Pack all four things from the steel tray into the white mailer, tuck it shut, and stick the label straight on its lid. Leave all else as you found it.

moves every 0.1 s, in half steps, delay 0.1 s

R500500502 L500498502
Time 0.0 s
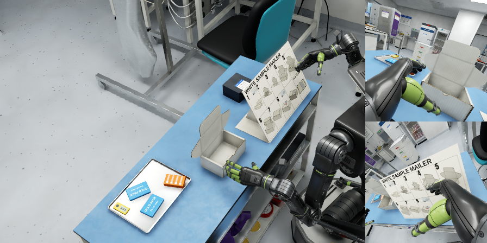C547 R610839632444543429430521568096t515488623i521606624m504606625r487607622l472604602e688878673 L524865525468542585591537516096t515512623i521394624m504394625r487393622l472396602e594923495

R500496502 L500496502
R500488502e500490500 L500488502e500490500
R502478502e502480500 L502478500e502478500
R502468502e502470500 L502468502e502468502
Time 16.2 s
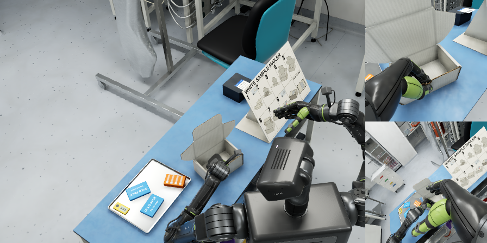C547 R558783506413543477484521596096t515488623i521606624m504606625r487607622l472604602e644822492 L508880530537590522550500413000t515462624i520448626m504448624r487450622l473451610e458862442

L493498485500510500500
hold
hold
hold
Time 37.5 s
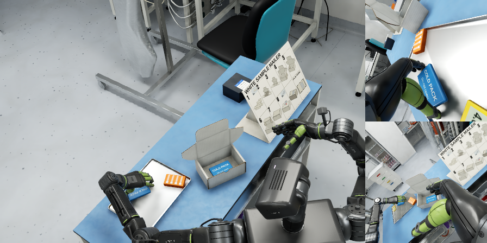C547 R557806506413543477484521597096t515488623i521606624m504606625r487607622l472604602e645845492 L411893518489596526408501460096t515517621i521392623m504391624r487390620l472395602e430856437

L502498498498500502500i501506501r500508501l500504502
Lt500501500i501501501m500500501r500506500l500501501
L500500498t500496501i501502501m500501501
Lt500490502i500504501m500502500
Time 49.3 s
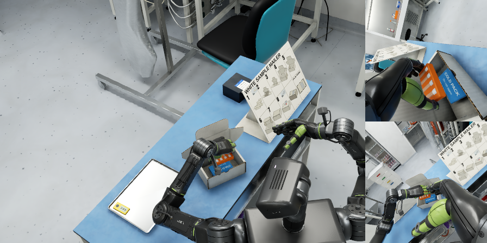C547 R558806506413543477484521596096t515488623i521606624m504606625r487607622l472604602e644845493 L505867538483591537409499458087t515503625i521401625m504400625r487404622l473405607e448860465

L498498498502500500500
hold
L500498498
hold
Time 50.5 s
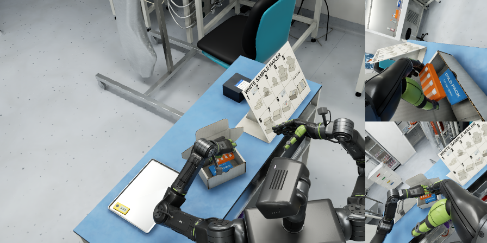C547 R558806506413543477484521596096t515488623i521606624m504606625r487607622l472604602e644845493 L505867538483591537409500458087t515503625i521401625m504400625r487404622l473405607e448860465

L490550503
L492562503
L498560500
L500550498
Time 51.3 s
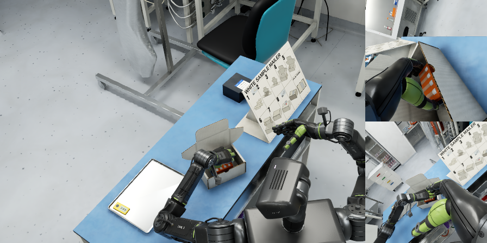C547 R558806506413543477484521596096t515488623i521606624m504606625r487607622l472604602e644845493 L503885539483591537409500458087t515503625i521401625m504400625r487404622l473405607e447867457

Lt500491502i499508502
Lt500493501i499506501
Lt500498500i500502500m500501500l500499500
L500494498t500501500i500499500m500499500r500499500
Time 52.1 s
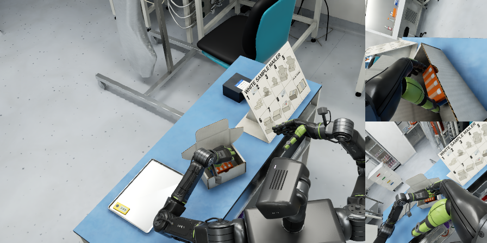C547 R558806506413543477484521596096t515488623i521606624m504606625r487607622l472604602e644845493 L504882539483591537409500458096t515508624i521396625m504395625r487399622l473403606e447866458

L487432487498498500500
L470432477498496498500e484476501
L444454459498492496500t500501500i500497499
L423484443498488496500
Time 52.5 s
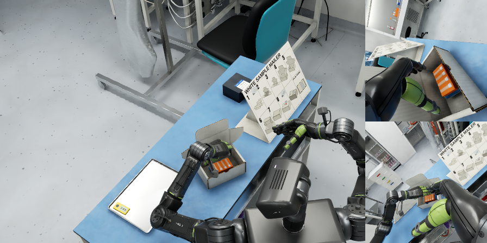C547 R558806506413542476484521596096t515488623i521606624m504606625r487607622l472604602e644845493 L499868536483592536410501456096t515511623i521398625m504394625r487394622l473399604e445861461

L412498436496486496500
L410500434496486496500
L408502440496486496500
L407502446496486496500
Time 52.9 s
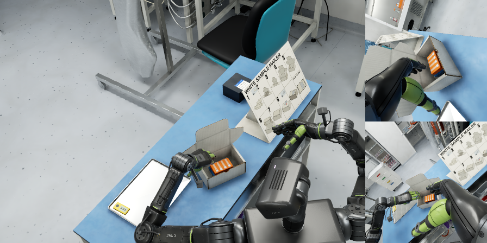C547 R557806506413543476484521597096t515488623i521606624m504606625r487607622l472604602e644845492 L480868522482593532415502447096t515512623i521396625m504394625r487394622l473399604e432856442

L402502455494486497500e461446405
L400502463494484497500e474456416
L399504467494482497500e490482433
L399504469494482497500e504514451
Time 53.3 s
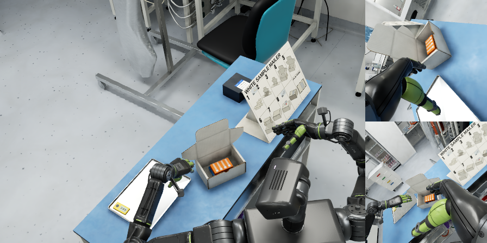C547 R557806506413543476484521597096t515488623i521606624m504606625r487607622l472604602e644845492 L461869513482594527421502439096t515512623i521396625m504394625r487394622l473399604e424846421

L395506469494482497500e511528463
L395506471494482497500
L395506471494480497500
L395506471494480497500
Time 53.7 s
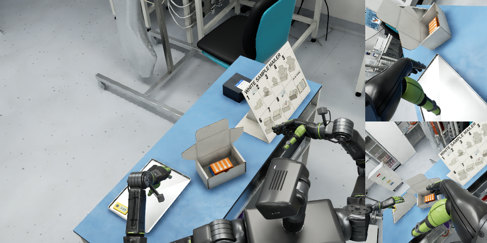C547 R557806506413543477484521596096t515488623i521606624m504606625r487607622l472604602e644845493 L435871506482596521431503428096t515512623i521396625m504394625r487394622l473399604e425850412

L395506471493482495500
L395506471492482495500
L397506471492482497500
L399504471494482497500
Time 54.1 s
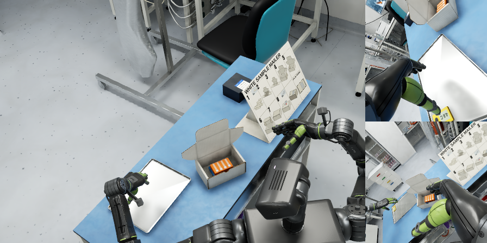C547 R557806506413543477484521597096t515488623i521606624m504606625r487607622l472604602e644845492 L412872500484598514441502419096t515512623i521396625m504394625r487394622l473399604e426851411

L415504475496484498500
L438502481496488498500
L467500491
hold
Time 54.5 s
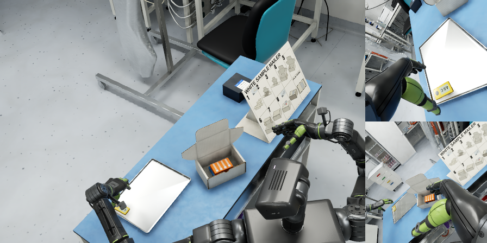C547 R557806506413543477484521597096t515488623i521606624m504606625r487607622l472604602e645845492 L396873496485598510450501414096t515512623i521396625m504394625r487394622l473399604e425848412

hold
hold
hold
L502498498
L502502498t500487501i500512501m500512500r500511500l500511505
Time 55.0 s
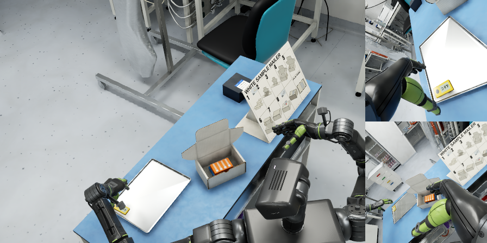C547 R557806506413543477484521597096t515488623i521606624m504606625r487607622l472604602e645845492 L395873495485598509450500413096t515512623i521396625m504394625r487394622l473399604e425848412

L502506500
L500512502500502500500t500487501i500511500m500512500r500511499l500511504
L498516504i500509499m500512500r500511500l500512501
L498518504500502500500i500510500m500512500r500512500l500510500
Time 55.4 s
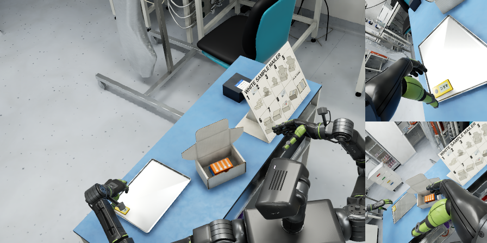C547 R557806506413543477484521597096t515488623i521606624m504606625r487607622l472604602e645845492 L395876496485598509449500414073t515497627i521409626m504408625r487407621l473413610e425848412

L498520504500502500500t500498498i500511500m500512500r500512500l500502499e500498500
L500520504500504502500t500492499i500505500m500505500r500505500l500501500
L500520504t500490500i500505500m500505500r500505500
L498520504500502500500t500498500m500502500
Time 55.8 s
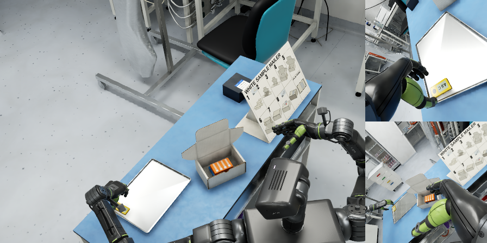C547 R557806506413543477484521597096t515488623i521606624m504606625r487607622l472604602e645845492 L394881497485598509447500415055t515491624i521420625m504421625r487419622l473419609e425848413

L498520504500502500500t501489499i500509499m500506499
L498518504502502500500t500498500i500501500m500501500
L500518502502502500500t500486498i500505499m500503499
L500518500500502500500t499500500i500497500m500498500
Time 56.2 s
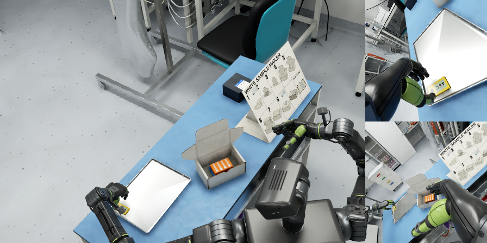C547 R557806506413543477484521597096t515488623i521606624m504606625r487607622l472604602e645845492 L393886498485598510446500416043t515483624i521426625m504425625r487422622l473420609e425849414

L502516500
L502512500t500505501
L502510498
L502506498
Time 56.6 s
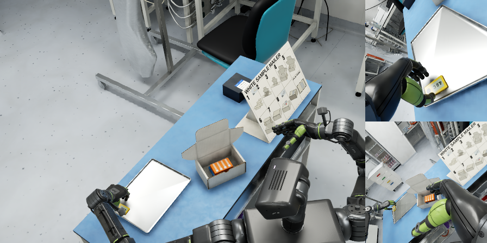C547 R557806506413543477484521597096t515488623i521606624m504606625r487607622l472604602e645845492 L393889498485598510446500416044t515483624i521424625m504423625r487422622l473420609e425850415

hold
hold
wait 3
L504494498
hold
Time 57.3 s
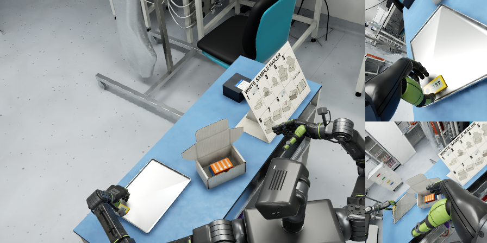C547 R557806506413543477484521597096t515488623i521606624m504606625r487607622l472604602e645845492 L393890498485598510446500416044t515483624i521424625m504423625r487422622l473420609e426851415

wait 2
L502498500
L502500500
L500500498
L500500498
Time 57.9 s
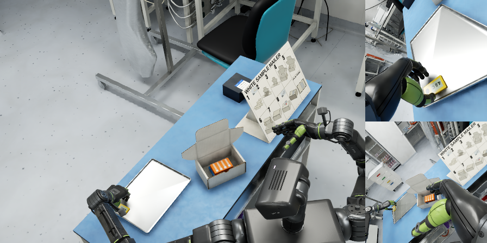C547 R557806506413543477484521597096t515488623i521606624m504606625r487607622l472604602e645845492 L394890498485598510446500416044t515483624i521424625m504423625r487422622l473420609e426851415

L502500500
L502502500
L502502500
L504500504
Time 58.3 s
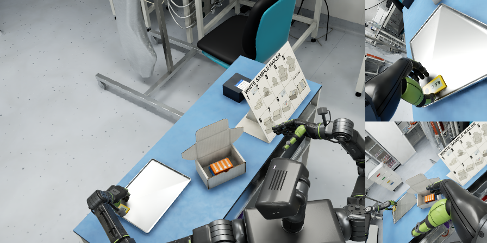C547 R557806506413543477484521597096t515488623i521606624m504606625r487607622l472604602e645845492 L393891499485598510446500416045t515483624i521424625m504423625r487422622l473420609e426851415

L507500507
L509500509
L509500509
L509500507
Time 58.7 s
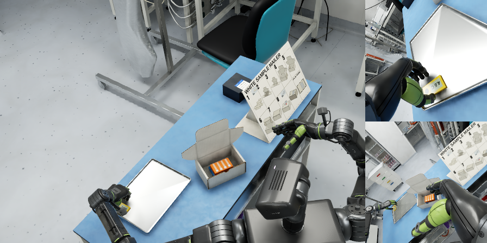C547 R557806506413543477484521597096t515488623i521606624m504606625r487607622l472604602e645845492 L394891500485598509446500416045t515484624i521424625m504423625r487422622l473420609e426851416

L507500505
Lt501498500
hold
hold
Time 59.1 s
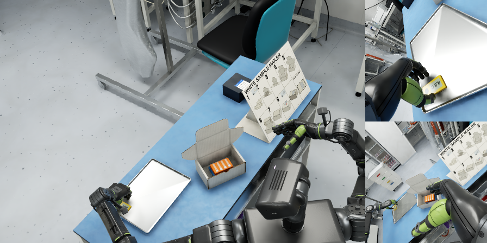C547 R557806506413543477484521597096t515488623i521606624m504606625r487607622l472604602e645845492 L395891501485598509446500416045t515484624i521424625m504423625r487422622l473420609e426851416

hold
Lt501498500
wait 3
L502498496500502500500t501501500i500497500m500497500r500498500l500498500
L499496492500504498500t501503500i500496500r500497500l500497500
L499502492t501504500m500497500
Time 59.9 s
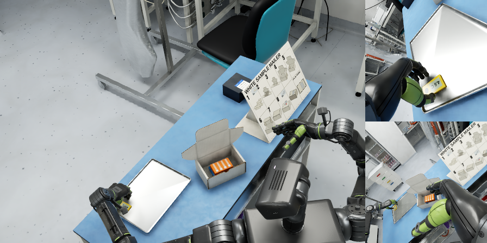C547 R557806506413543477484521597096t515488623i521606624m504606625r487607622l472604602e645845492 L395891501485598509445500416044t515483624i521424625m504423625r487422622l473420609e426851416

L500510496
L502516498t500501500
L502518498
L502518498500500500500t499500500
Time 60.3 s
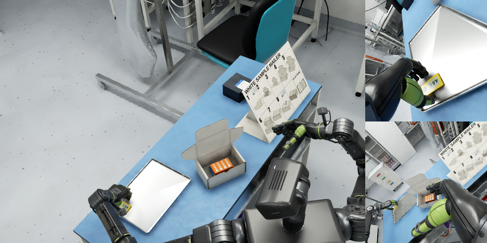C547 R558806506413543477484521597096t515488623i521606624m504606625r487607622l472604602e645845492 L395892500486599510444501417051t515487624i521421625m504420625r487419622l473418610e426852416

L500518498
Li501498501
hold
Lt500494501i501505501m500506501r500506500l500504500
L500512498t500488500i501512500m500512500r500512500l500511500
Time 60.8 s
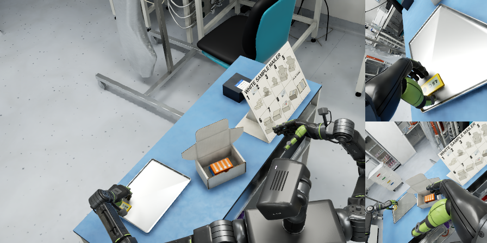C547 R558806506413543477484521597096t515488623i521606624m504606625r487607622l472604602e644845492 L395892500486598511444501417052t515487624i520421625m504420625r487419622l473418610e426852416

L500506498m500512500r500512500
L500506498t500488500i500513500m500506500r500506500l500510500
Lt500501500i500507500r500505500l500504500
Lt500501500i500502500r500505500l500505500
